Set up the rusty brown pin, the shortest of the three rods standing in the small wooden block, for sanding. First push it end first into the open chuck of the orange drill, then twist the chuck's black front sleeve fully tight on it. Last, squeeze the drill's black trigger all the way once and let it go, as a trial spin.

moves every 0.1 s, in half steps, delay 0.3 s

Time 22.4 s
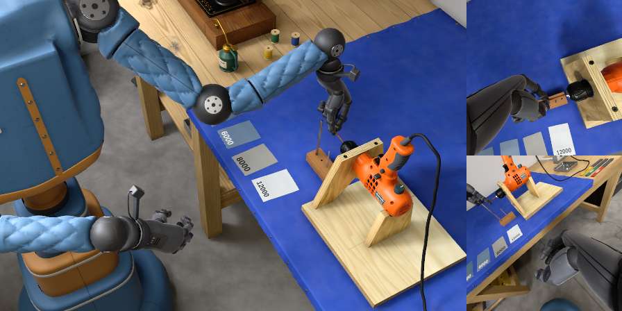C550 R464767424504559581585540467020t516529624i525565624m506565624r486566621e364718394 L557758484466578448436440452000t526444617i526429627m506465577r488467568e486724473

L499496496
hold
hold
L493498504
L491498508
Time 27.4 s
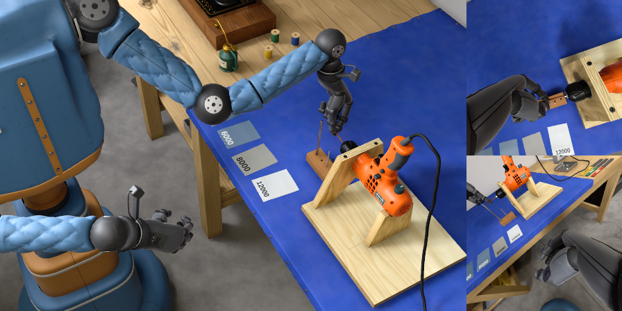C550 R464767425503559581585540467020t516529624i525565624m506565624r486566621e364718394 L557758484466578448436440452000t525444617i526429627m506465577r488467568e486724473

L499496498
L499496498
hold
hold
L496496501
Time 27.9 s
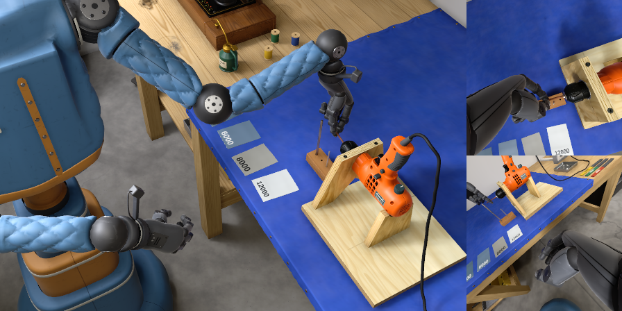C550 R464767425504559581585540467020t516529624i525565624m506565624r486566621e364718394 L558758483466578448436440452000t525444617i526429627m506465577r488467568e486724473

hold
hold
L494498499499498498500
L496498498496494498500
L496498498496492498500
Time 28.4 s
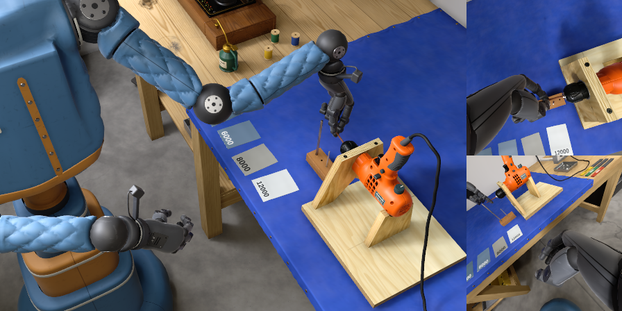C550 R464767425504559581585540467020t516529624i525565624m506565624r486566621e364718394 L558758483466578448436440452000t525444617i526429627m506465577r488467568e486724473

L495498496496492498500
L497498495496494498500
L498498494497496499500
L500498493
L501496490
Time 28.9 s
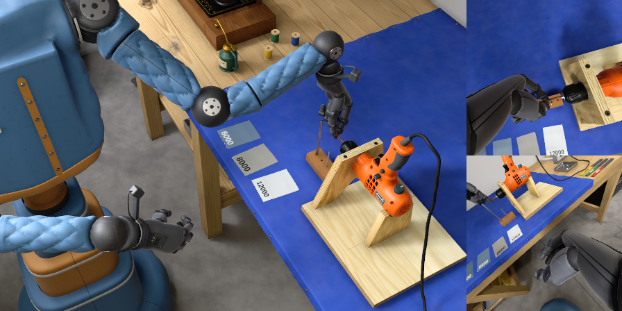C550 R464767425503559581585540467020t516529624i525565624m506565624r486566621e364718394 L558758481470577444438440450000t525444617i526429627m506465577r488467568e485724471

L502496492
L502496492
L501496494
L499496496
hold
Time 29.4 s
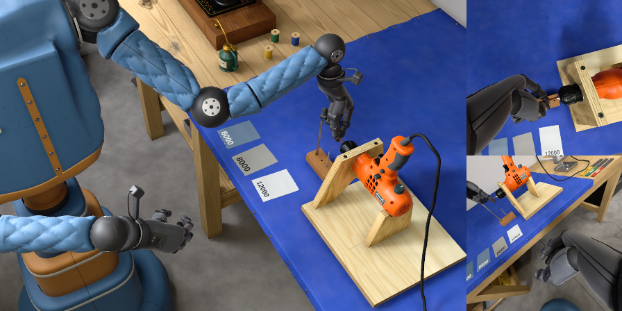C550 R464767425504559581585540467020t516529624i525565624m506565624r486566621e364718394 L559758479471577443438439450000t525444617i526429627m506465577r488467568e485724470

hold
hold
Lt500500499i500501500
Lt498514505i501492501m500498500
Lt495539510i502480501m500496500r500498500
Lt493555508i503472499m500494499r500495499
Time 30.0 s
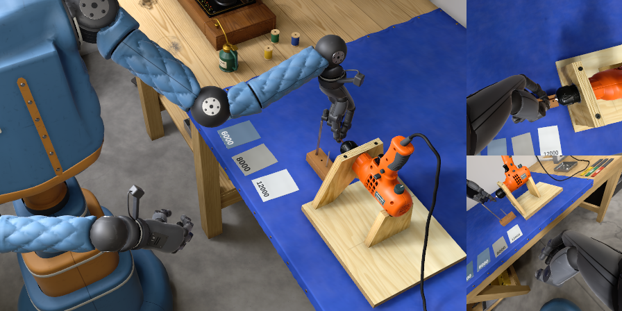C550 R464767425503559580585540467020t516529624i525565624m506565624r486566621e364718394 L559758478471577443438439450000t525444617i526429627m506465577r488467568e485723470

Lt494552501i503474496m500495501r499494499
Lt496536495m500495500r500495499
Lm500497499
Lm500498498
hold
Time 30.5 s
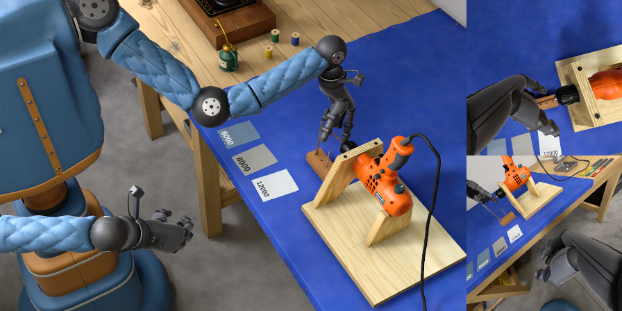C550 R464767425503559581585540467020t516529624i525565624m506565624r486566621e364718394 L559758478471577443438439450047t519494626i528402626m506460576r487462567e485723470

Lt500496501i500501500
L497496499503500493500t500487502i499506501
L499494498506500487500t500482502i499511501
L502494496511502481500t500485501i499514501
L504494495516502473500t500493500i499512500
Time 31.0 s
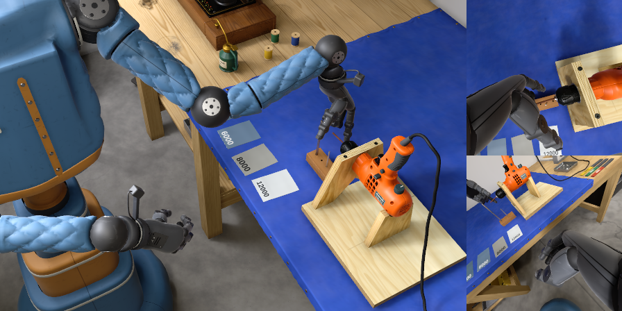C550 R464767425503559581585540467020t516529624i525565624m506565624r486566621e364718394 L559758478471577443438440450068t517510622i529396624m506456575r487460566e485723470

L501494494519502468500t500495500i499510500
L501494494518504466500t500489500i499507500m500500499
L503494493517504467500t500498500i500501500m500499500
L501496494518502469500t500497500i500504500m500499500
L500496493518502469500t500504500i500500499m500500501
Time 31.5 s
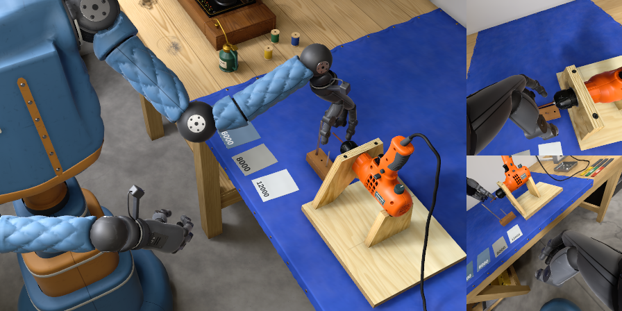C550 R464767424503559581585540467020t516529624i525565624m506565624r486566621e364718394 L561758477490589455425464444041t517493624i527414625m506456575r487460566e477730465

L500496493517504467500i500501500
L500498493518504466500i500499500
L500500493519502468500
L499498491518502469500
L499498491517502467500
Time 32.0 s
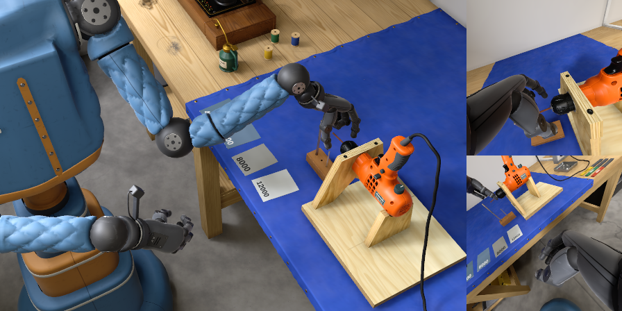C550 R464767425503559581585540467020t516529624i525565624m506565624r486566621e364718394 L564758475518594471417498444038t517491624i527417625m506456575r487460566e464740463

L496500491517504467500
L496500491518504466500
L496500491518502466500e460528527
L496502491518502469500e467532544
L496502491518502469500e474532551
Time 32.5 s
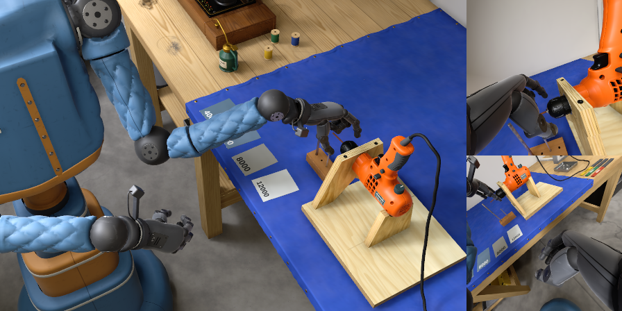C550 R464767425503559581585540467020t516529624i525565624m506565624r486566621e364718394 L565758473543589485420530448039t517492624i527417625m506456575r487460566e451750465

L496502491517504467500e478526550
L496502491518504466500e483520547
L499502491518502466500e493516548
L501504490517502467500e505514554
L500504493518504469500e519512569
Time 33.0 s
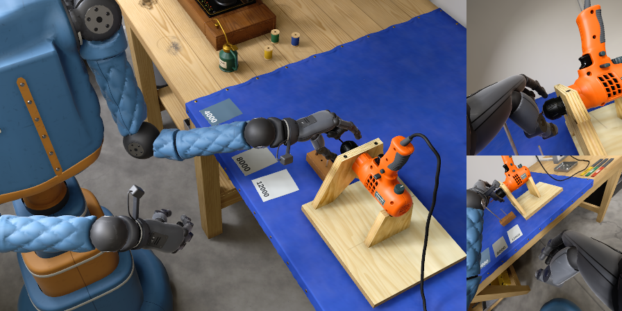C550 R464767425503559580585540467020t516529624i525565624m506565624r486566621e364718394 L565759471571571499435564460039t517492624i527417625m506456575r487460566e441758477

L499502496518504469500e532506584
L497502499517504467500e542498580
L498502501516504466500
L498502501517504467500
L498500501517504467500
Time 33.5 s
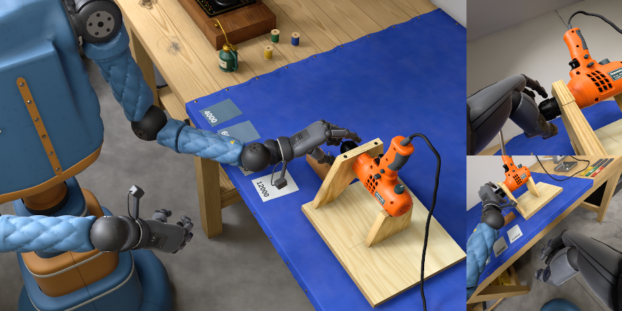C550 R464767425504559581585540467020t516529624i525565624m506565624r486566621e364718395 L567760468589546508457587476039t517492624i527417625m506456575r487460566e444762495

L498502501517504467500
L500500500514502474500
L501498502509500482500
L498498501506500491500
hold
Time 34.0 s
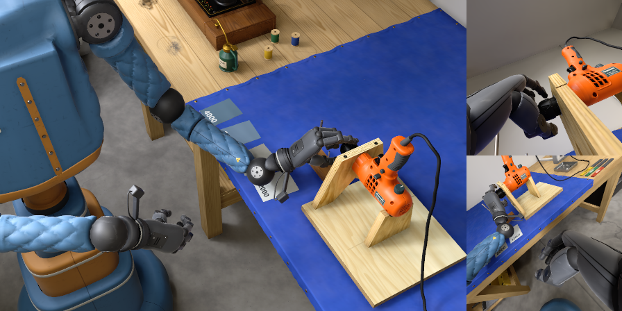C550 R464767425504559580585540467020t516529624i525565624m506565624r486566621e364718394 L567761468598517509484598491039t517492624i527417625m506456575r487460566e454759507

hold
Li500501500
Lt500496500i500505500
hold
Li500505500
Lt500497500i500505500
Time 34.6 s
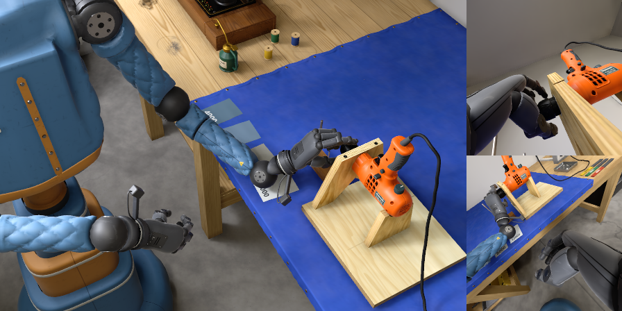C550 R464767425504559580585540467020t516529624i525565624m506565624r486566621e364718394 L567761468599508510492600496039t517492624i527417625m506456575r487460566e458757506

Li500505500
Lt500497500i500505500
Lt500497500i500505500
Lt500496500i500499500
Lt500496500i500499500
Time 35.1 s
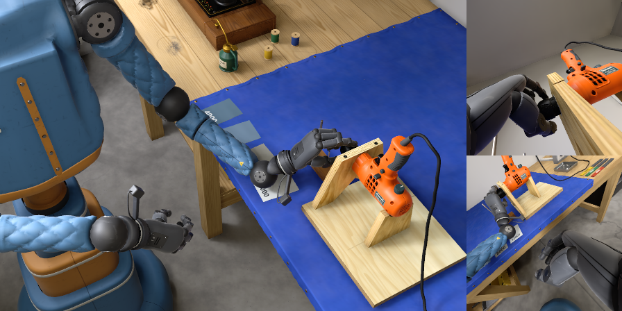C550 R464767425503559581585540467020t516529624i525565624m506565624r486566621e364718394 L567761468599508510492600496030t517487624i526425625m506456575r487460566e458757506

Lt500495500
Lt500495500
Lt500495500
Lt500491498i499511498m500500499
Lt502476494i498526493m500500497r500500498
Lt504463486i497538485r500500497
Lt505461485i497538484m500500497
Lt505459484i497539483m500500497r500500497
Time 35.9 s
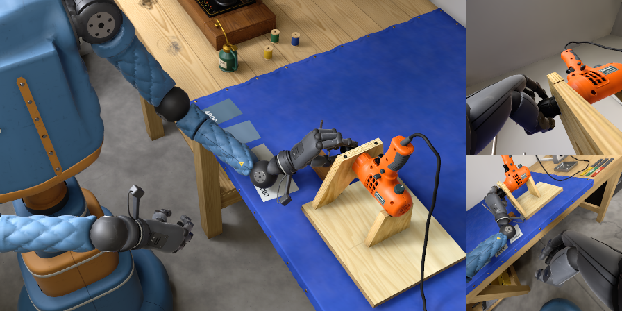C550 R465767425503559581585540467020t516529624i525565624m506565624r486566621e364718394 L567761468599509510492600496022t517479624i526426625m506456575r487460566e458757506

Lt505460484m500500497r500500497
Lm500500497
Lm500500497r500500497
hold
L497494502498500504500m500500497r500499497
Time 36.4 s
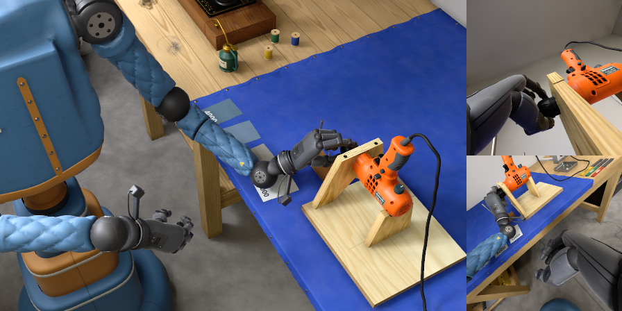C550 R465767425503559581585540467020t516529624i525565624m506565624r486566621e364718394 L568761468599508510492600496020t516478624i526427625m506456570r487460562e458757506

L497492502495500511500
L497492502492500520500m500500497r500499498
L498492504487500528500
L499490503485500532500
L499490503486500533500m500499499r500499499
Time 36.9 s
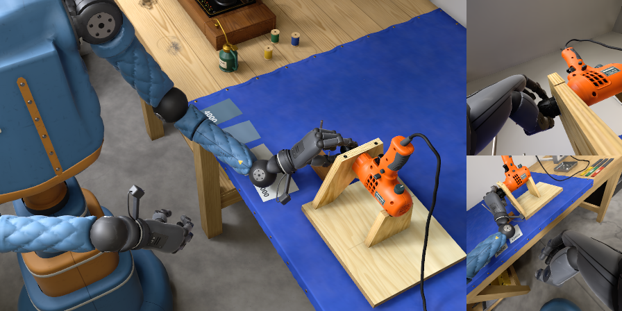C550 R464767424503559581585540467020t516529624i525565624m506565624r486566621e364718394 L568761468599512509488599493020t516478624i526428625m506456566r487459558e457758506

L499490503486500533500
L501492504485500532500e480506470
L499492506485500532500e493502483
L499490506485500532500e504498492
L502490506485500532500e519494504
